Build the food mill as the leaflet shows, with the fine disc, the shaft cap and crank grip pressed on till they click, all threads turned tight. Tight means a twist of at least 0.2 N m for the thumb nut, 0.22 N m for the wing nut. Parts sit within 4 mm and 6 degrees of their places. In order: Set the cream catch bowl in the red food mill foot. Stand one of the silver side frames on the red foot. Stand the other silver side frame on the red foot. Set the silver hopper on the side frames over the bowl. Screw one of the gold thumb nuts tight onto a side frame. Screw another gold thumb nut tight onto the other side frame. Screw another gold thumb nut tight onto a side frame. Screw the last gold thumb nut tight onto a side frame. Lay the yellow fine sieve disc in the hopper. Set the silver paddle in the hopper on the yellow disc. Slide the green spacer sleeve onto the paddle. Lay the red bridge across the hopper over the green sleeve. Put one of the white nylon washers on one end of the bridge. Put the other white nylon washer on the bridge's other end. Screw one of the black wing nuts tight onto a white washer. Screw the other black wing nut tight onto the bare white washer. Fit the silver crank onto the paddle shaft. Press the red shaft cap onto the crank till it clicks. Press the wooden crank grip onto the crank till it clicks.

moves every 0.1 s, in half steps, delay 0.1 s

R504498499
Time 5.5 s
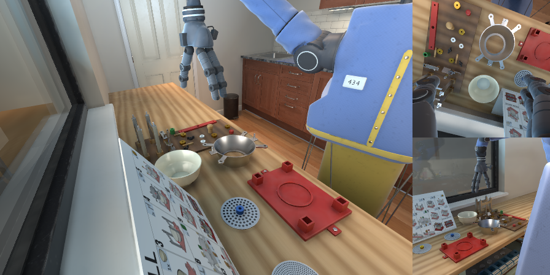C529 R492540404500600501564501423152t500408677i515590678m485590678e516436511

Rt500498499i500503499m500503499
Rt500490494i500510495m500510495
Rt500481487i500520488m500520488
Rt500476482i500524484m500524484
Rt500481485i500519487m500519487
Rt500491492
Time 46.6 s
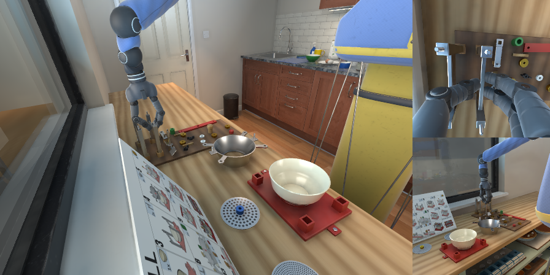C529 R439582431506600503590493544001t500489676i515513677m485513678e496446502

hold
hold
R502476500
R502456500
R504444499
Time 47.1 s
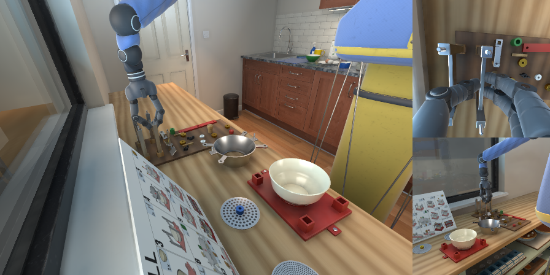C529 R438579431506600503590493544001t500489676i515513677m485513678e496445503

R507442496
R521452476
R535464449500498500500
R556478423502492500500e495492452
R569482408502486500500e494490442
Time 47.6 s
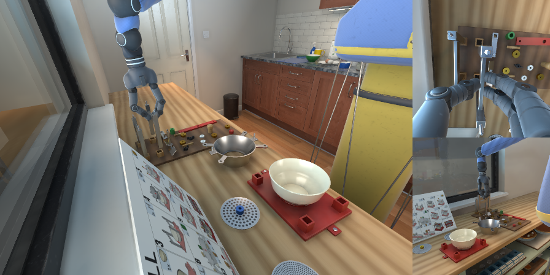C529 R443569424506600502589494545001t500489676i515513677m485513678e497440503

R581482401500478500500e495490435
R584482402498470500500e496492441
R586484405498464500500e498492439
R591484406498462500500e499490428
R594484410500460500500e501488428
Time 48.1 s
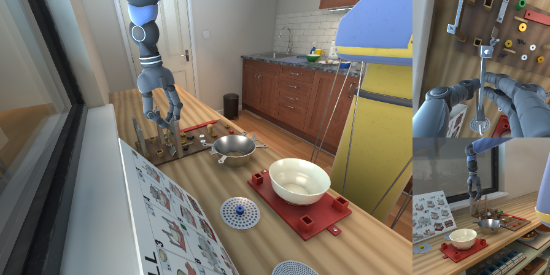C529 R463565398504600504576495565001t500489676i515513677m485513678e496436489

R595482414500460500500e503488427
R599480415500458500500e505486433
R602478420500460498500e507488433
R605478424500460498500e510486428
R606478427500460500500e512484427
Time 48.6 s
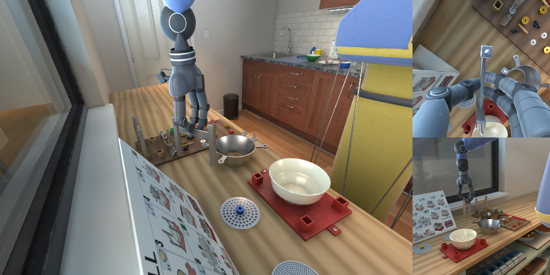C529 R488562376503600505547494588001t500489676i515513677m485513678e497431471

R609478431500460500500e514480429
R610478435500460500500
R612478436500458500500
R612478436502460500500
R615480438501460498500
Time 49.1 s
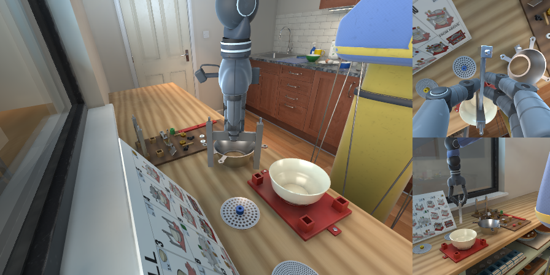C529 R515557358499600506512495599001t500489676i515513677m485513678e501425452

R615484438501460498500e531486414
R613488438502460500500e536486409
R613492438502460500500e539492406
R614498434501462498500e541504406
R611506432501466498500e549506402
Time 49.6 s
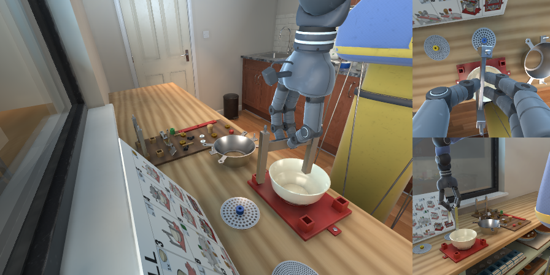C529 R544554342498600507476493597001t500489676i515513677m485513678e510421428

R607516431500474500500
R603526432500480500500
R587544440500488500500
R565554454
R539554474
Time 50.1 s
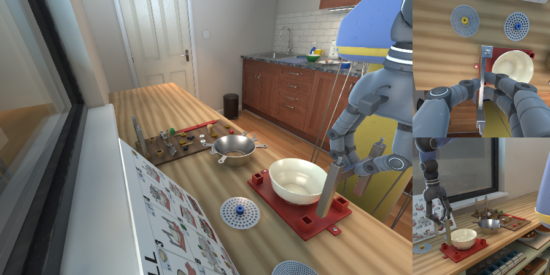C529 R569562325497600508458491590001t500489676i515513677m485513678e524426402

R516542490
R504524499
hold
hold
hold
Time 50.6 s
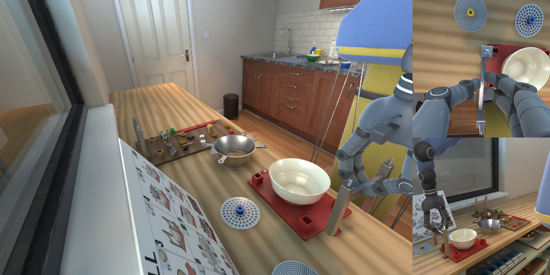C529 R572571322497600507458492591001t500489676i515513677m485513678e527434396

hold
hold
R502498500
R500500500
hold
hold
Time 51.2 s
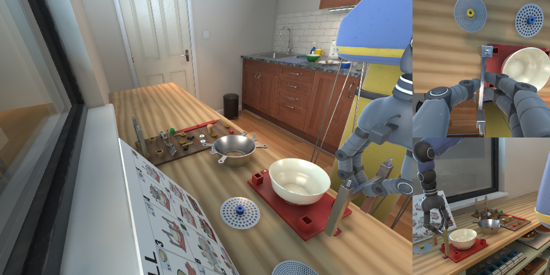C529 R572571322497600507458492591001t500489676i515513677m485513678e527434397

hold
R497496515
R487496534
R479500548500498500500
R478502553
R485506541
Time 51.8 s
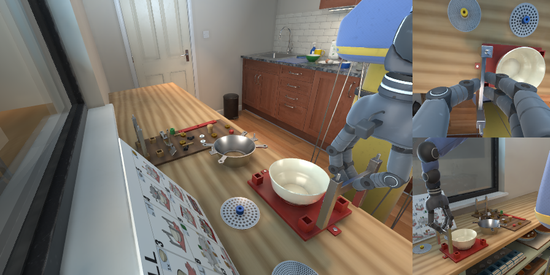C529 R569571328497600507458492590001t500489676i515513677m485513678e523433402

R491510523
hold
hold
hold
hold
